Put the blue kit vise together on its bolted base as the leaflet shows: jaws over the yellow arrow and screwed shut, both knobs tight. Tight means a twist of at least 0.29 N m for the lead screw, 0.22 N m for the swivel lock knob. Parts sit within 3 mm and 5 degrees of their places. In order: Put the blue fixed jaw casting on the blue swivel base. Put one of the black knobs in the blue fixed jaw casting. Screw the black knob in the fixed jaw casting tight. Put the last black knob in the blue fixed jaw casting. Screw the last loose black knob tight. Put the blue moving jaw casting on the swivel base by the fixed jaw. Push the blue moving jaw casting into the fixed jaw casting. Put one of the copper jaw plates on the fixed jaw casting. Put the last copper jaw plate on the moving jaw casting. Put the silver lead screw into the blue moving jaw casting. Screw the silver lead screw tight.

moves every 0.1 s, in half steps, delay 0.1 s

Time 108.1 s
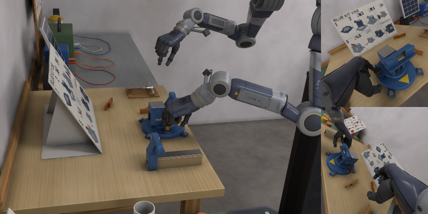C525 R508626627469594486443470423026t515518624i515575626m506544574r490540566l478539560e602610689 L518657555490595531600509503031t515482624i513417626m506456574r490460566l478461559e623633523

L504500544i503511499
L488500538i504517499e464494474
L472498502i503517499
L464498462i501504500
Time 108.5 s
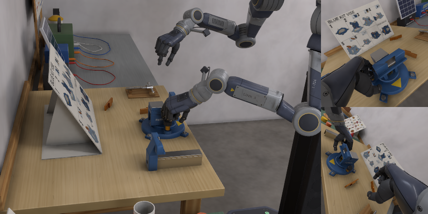C525 R509626628469594486443470424026t515518624i515575626m506544574r490540566l478539560e602610689 L516657562491595531600509502027t515483624i516426625m506456574r490460566l478461559e620632521

L484500446i500497501
L510502448i499495501
L526500478
L530498508
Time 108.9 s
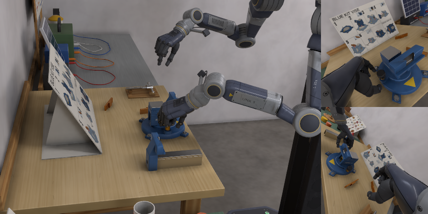C525 R508626627469594486443470423026t515518624i515575626m506544574r490540566l478539560e602610689 L514657552491594532600509502027t515482624i516425625m506456574r490460566l478461559e618632519

L524498524
L516498528
L516500532
L516500538i503506500
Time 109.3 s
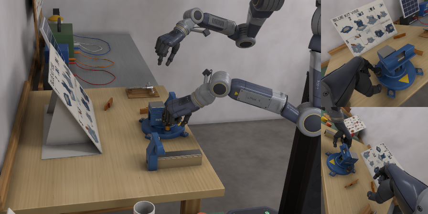C525 R508626627469594486443470423026t515518624i515575626m506544574r490540566l478539560e602610689 L518657555490595531600509503031t515482624i513417625m506456574r490460566l478461559e622633522

L504500542i504512500
L488498538i504517500
L472498502i503518499
L464498464i500505499
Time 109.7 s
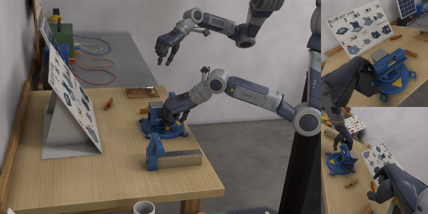C525 R509626628469594486443470424026t515518624i515575626m506544574r490540566l478539560e602610689 L516657562491595531600509502027t515483624i516426625m506456574r490460566l478461559e620632521

L484500446i499497500
L510500448i499495501
L526500478i499496501
L530498508
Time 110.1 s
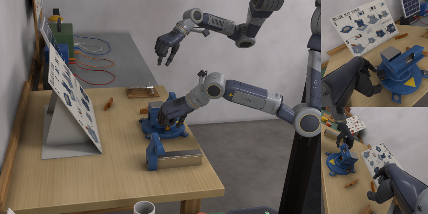C525 R508626627469594486443470423026t515518624i515575626m506544574r490540566l478539560e602610689 L514657552491594532600509502027t515482624i515425625m506456574r490460566l478461559e618632519

L524498524
L516500528
L516500532
L516500540
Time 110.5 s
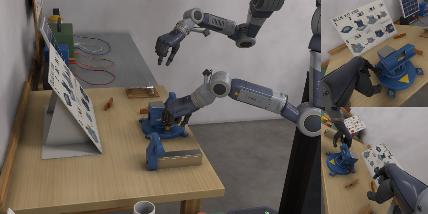C525 R508626627469594486443470423026t515518624i515575626m506544574r490540566l478539560e602610689 L518657555490595531600509503031t515482624i513417626m506456574r490460566l478461559e623633522

L504500544i504511499
L488500536i504517499
L472498500i504518499
L462498468i500504500e460488466
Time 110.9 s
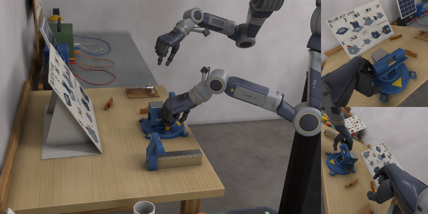C525 R509626628469594486443470424026t515518624i515575626m506544574r490540566l478539560e602610689 L516657562491595531600509502027t515483624i516426625m506456574r490460566l478461559e620632521

L474500470i499497501
L492500486
Li499496500
hold
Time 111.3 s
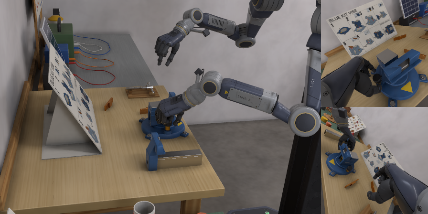C525 R508626627469594486443470423026t515518624i515575626m506544574r490540566l478539560e602610689 L512657557491594532600509502027t515482624i515425625m506456574r490460566l478461559e615631517

Li500499500
hold
L508500488
L518498468
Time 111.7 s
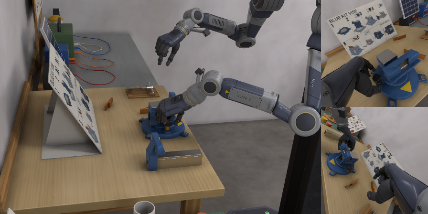C525 R508626627469594486443470424026t515518624i515575626m506544574r490540566l478539560e602610689 L512657557491594532600509502028t515482624i515423625m506456574r490460566l478461559e615631517

L528498470
L532498496
L528498518
L518500526
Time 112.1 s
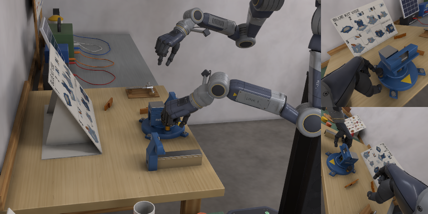C525 R508626627469594486443470424026t515518624i515575626m506544574r490540566l478539560e602610689 L517657554491594532600509502028t515482624i515422625m506456574r490460566l478461559e621632520

L516500532
L520500538i503507500
L514500544i503512500
L498500544i504518500
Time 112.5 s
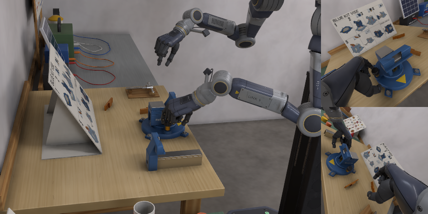C525 R508626627469594486443470423026t515518624i515575626m506544574r490540566l478539560e602610689 L519657558490595531599509504035t515482624i512409625m506456574r490460566l478461559e623633523

L480500522i504522500
L464498480i502515499
L472500452i500499500
L498502442i499494500
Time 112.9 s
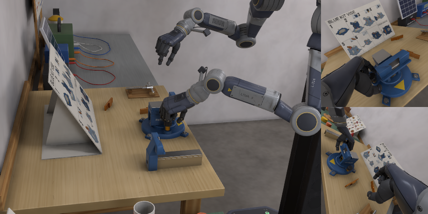C525 R509626628469594486443470424026t515518624i515575626m506544574r490540566l478539560e602610689 L514657560491595531600509501024t515483624i517431625m506456574r490460566l478461559e617631519

L520500458i498494500
L530496496
L528498518
L518500526
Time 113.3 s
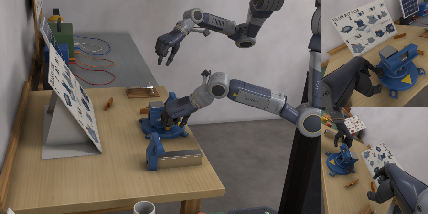C525 R509625627469594486443470424026t515518624i515575626m506544574r490540566l478539560e602610689 L518657554491594532600509502028t515482624i514422625m506456574r490460566l478461559e621632521

L516500532i502503500
L520500540i503506500
L514500544i504512500
L498500544i504518500
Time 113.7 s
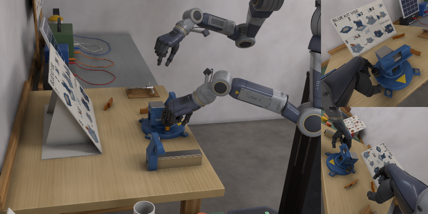C525 R508626627470594486443470423026t515518624i515575626m506544574r490540566l478539560e602610689 L519657558490594531600509503035t515483624i512409624m506456574r490460566l478461559e624633523

L480500522i504523500
L464498478
L470500452i500499500e476490472
L496500442i499494500
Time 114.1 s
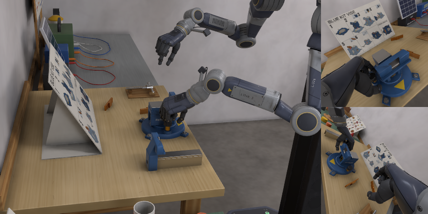C525 R509626628469594486443470424026t515518624i515575626m506544574r490540566l478539560e602610689 L514657560491594532600509501024t515483624i517430625m506456574r490460566l478461559e617631519

L520500460i498494500
L532498496
L528498518
L518498526
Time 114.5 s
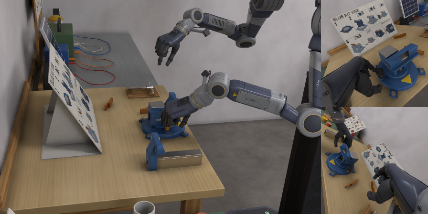C525 R509626627469594486443470423026t515518624i515575626m506544574r490540566l478539560e602610689 L518657554491594532600509502028t515482624i514422625m506456574r490460566l478461559e621632520

L516500532i501503500
L520500540i503506500
L514500544i503512500
L498500544i504519501
